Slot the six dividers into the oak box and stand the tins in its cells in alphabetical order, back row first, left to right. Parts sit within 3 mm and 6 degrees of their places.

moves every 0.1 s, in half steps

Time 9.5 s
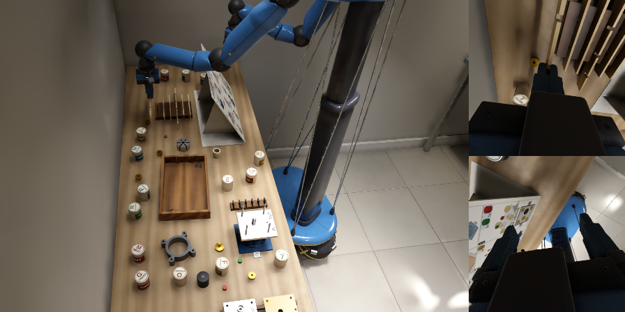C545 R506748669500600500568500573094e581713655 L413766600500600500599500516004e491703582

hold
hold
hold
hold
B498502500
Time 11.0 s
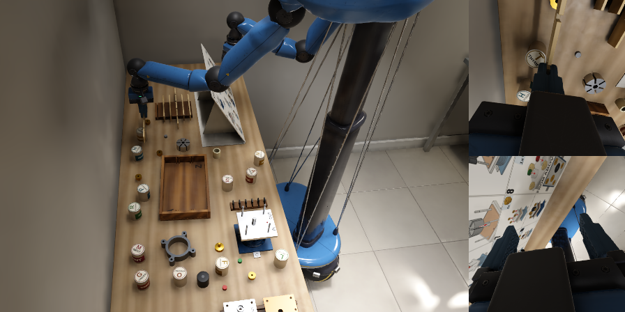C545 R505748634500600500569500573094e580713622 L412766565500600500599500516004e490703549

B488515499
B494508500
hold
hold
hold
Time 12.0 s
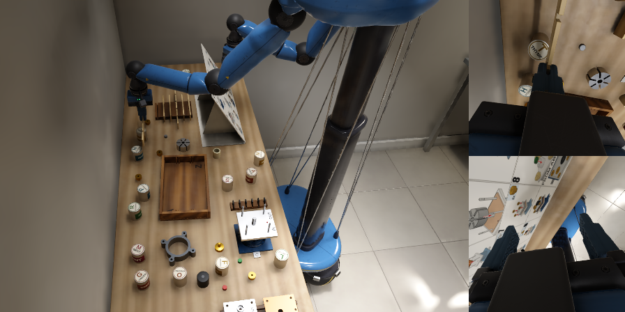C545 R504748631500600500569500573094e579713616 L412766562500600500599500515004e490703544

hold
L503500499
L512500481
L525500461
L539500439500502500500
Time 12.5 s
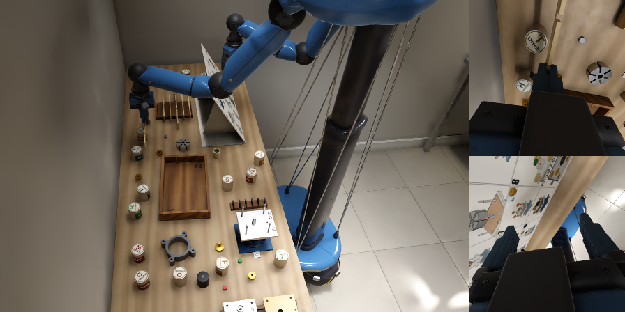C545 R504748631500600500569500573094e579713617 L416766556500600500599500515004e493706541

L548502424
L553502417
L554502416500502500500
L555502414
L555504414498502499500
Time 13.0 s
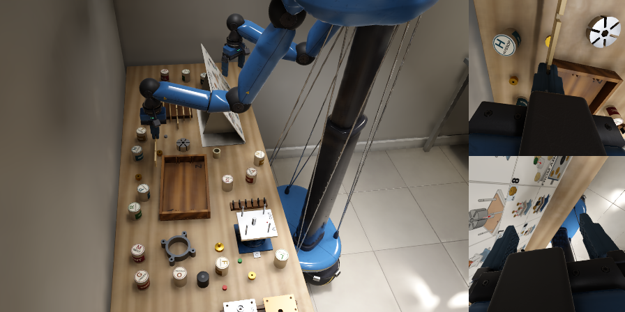C545 R504748631500600500569500573094e579713617 L430767533499600500599501513004e509714532

L555504414498502499500
L556502412498502499500
L556502412498502499500
L555502414
L553502417500502500500
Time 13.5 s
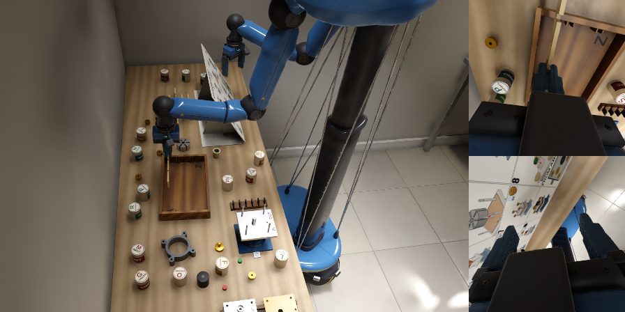C545 R504748631500600500569500573094e579713617 L446767508500600500599500512004e522718527

L549502422
L540502438498502499500
L528502456
L514502478
hold
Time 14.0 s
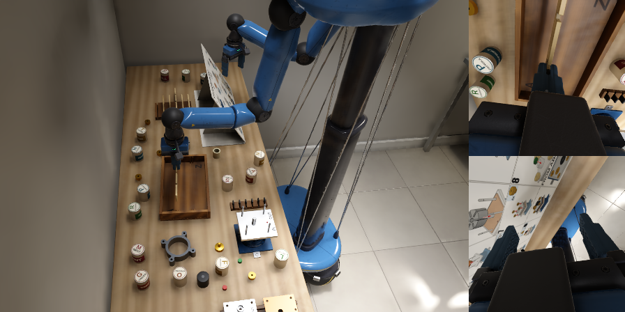C545 R505748631500600500569500573094e579713617 L454768496500600500599500510004e527719526

hold
hold
L500514500
L501532498
L499544497
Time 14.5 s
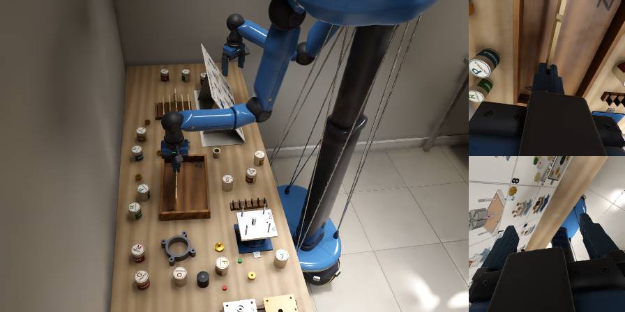C545 R505748631500600500569500573094e579713617 L454773496500600500599500510004e527719526

L499546497
L500540500
L500532500
L500526500
L500522500
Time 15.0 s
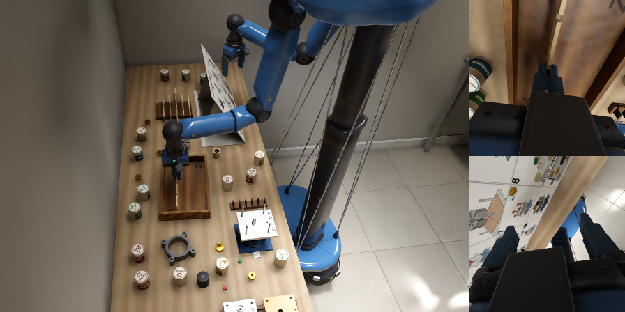C545 R504748631500600500569500573094e579713617 L453783496500600500599500510004e527719526

L500522500
L502524501
L500522500
L500520500
L500512500
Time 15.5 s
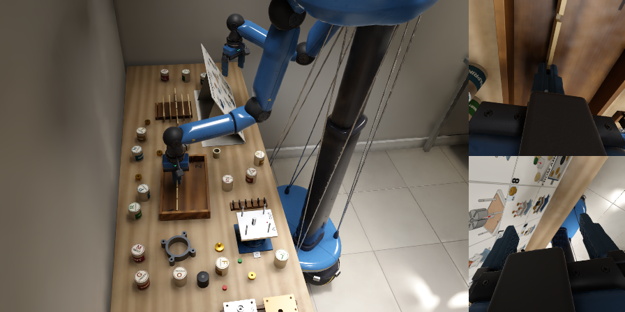C545 R504748631500600500569500573094e579713617 L454789496500600500599500510004e527719526

hold
hold
L500500500500500500518
hold
hold
hold
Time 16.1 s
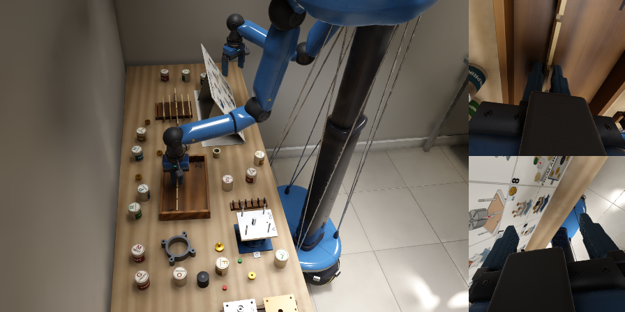C545 R504748631500600500569500573094e579713617 L453789496500600500599500510022e527719526

hold
hold
L501486498
L501464498
L501440503
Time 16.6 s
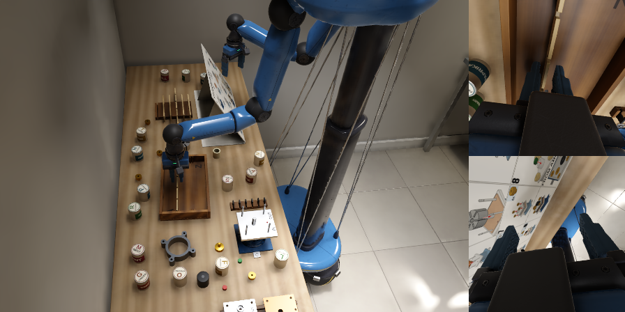C545 R504748631500600500569500573094e579713617 L453785496500600500599500510022e527719526

L501418506
L503418525
L503436562
L506454587
L509468598501498498500
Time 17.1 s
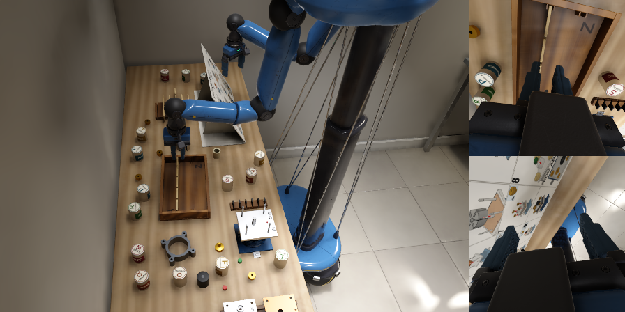C545 R505748631500600500569500573094e579713617 L455766510500600499599500510022e531720529

L504480602
L497494605
L491500603
L488502604502498501500
L488502604
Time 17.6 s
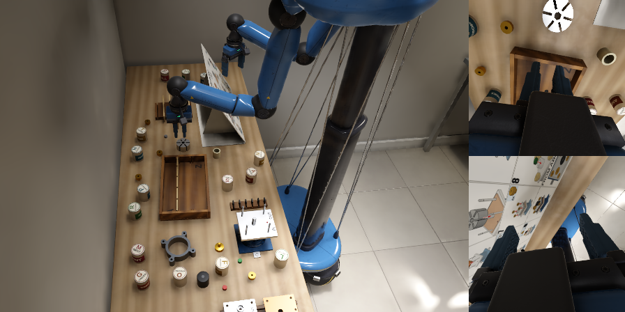C545 R504748631500600500569500573094e579713617 L453764539500600499599500512022e532720532

L490500605501498498500
L495494604
L503484604502498501500
L508482602
L505484603
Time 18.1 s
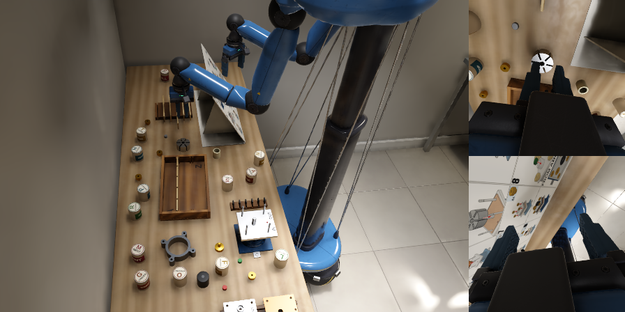C545 R504748631500600500569500573094e579713617 L453761567500600499599501513022e526719537

L500490604501498498500
L490498605
L482508602
L474516600502498501500
L467528593
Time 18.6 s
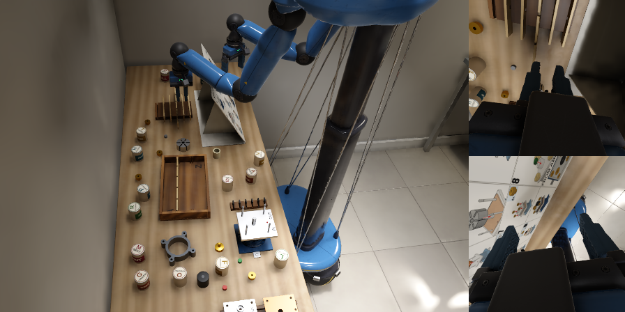C545 R504748631500600500569500573094e579713617 L449763595500600499599500515022e515715549

L460538586
L458544580
L463548576503498499500
L475546562
L485542538
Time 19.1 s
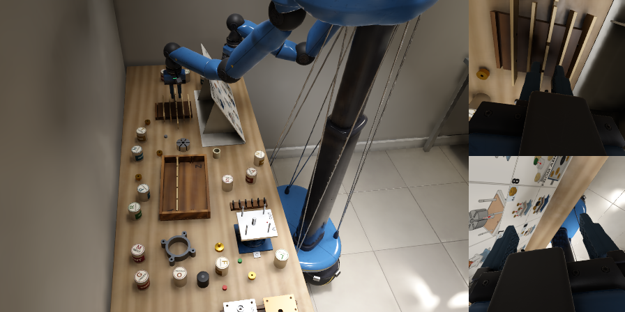C545 R504748631500600500569500573094e579713616 L440776615501600499599499516022e501704564

L495532518
hold
L500502500
hold
hold
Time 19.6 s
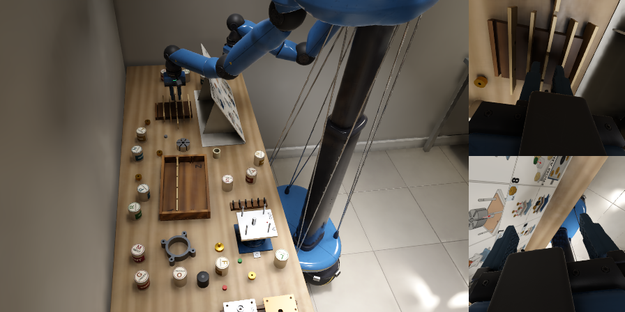C545 R505748631500600500569500573094e579713617 L439779616500600500599500516022e499702567

L500514500
L500530500
L500536500
L498538499
L501532498
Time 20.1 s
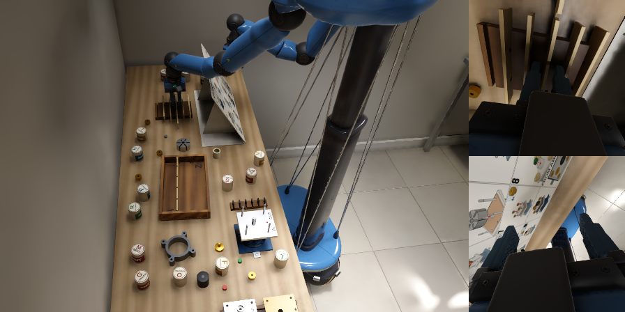C545 R504748631500600500569500573094e579713617 L439788616501600500599499516022e496699569

L500520500
L500510500
hold
hold
L500498500499500502478
hold
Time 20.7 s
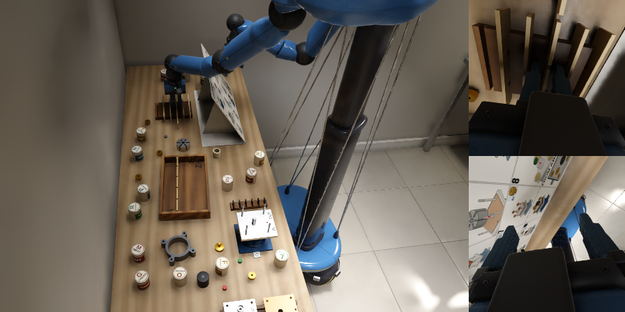C545 R504748631500600500569500573094e579713617 L439790616500600500599500516022e495698570

hold
hold
hold
hold
hold
hold
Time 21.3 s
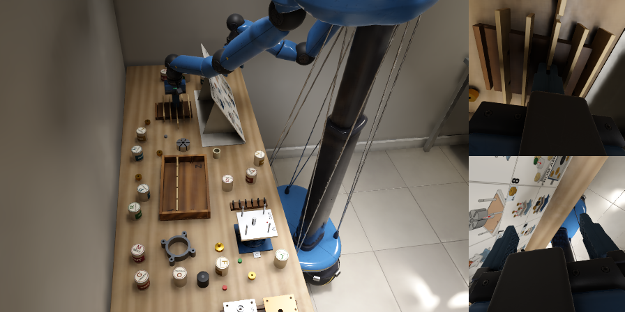C545 R504748631500600500569500573094e579713617 L439790616500600500599500516004e495698570

L500480500
L500456500
L503432499
L503416495
L508422469
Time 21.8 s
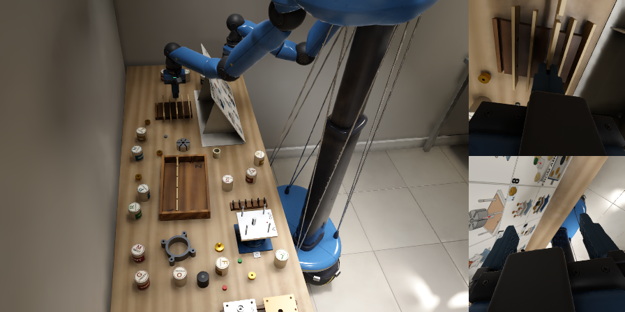C545 R504748631500600500569500573094e579713617 L439773615499600500599501516004e500703566

L514438440
L519448422
L520452413499502497500
L523462408
L522470405498502499500
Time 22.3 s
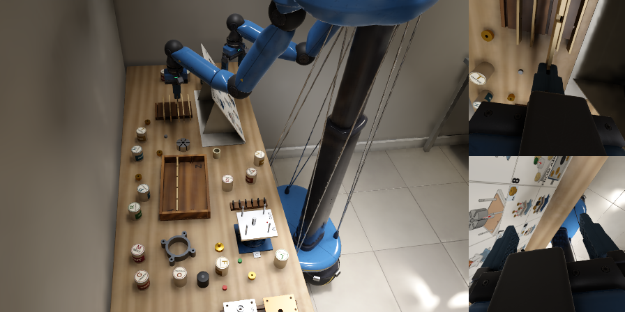C545 R504748631500600500569500573094e579713617 L445760593500600500599500515004e510712551

L525480402
L526490400
L526500400500502500500
L523508401
L522520402
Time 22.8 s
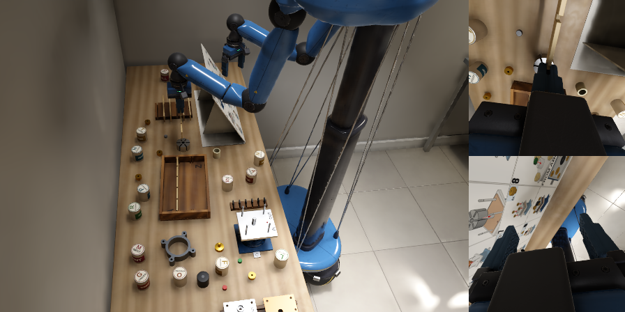C545 R504748631500600500569500573094e579713617 L451759565500600501599500513004e523718538

L522530405
L523538408498502499500
L523538408
L522530405
L524520404497502501500
